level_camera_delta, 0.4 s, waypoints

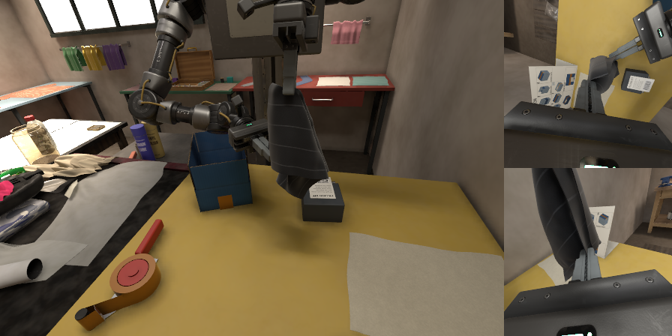R 22 278 479, 47 17 -87, -88 0 -48, 2. L 60 120 448, -10 94 -33, 27 34 90, 2. Base. Camera 1366, -4 54 84, 100 8 0

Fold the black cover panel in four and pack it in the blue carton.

R500500500500500500498 L500500500500500500503 B500500500
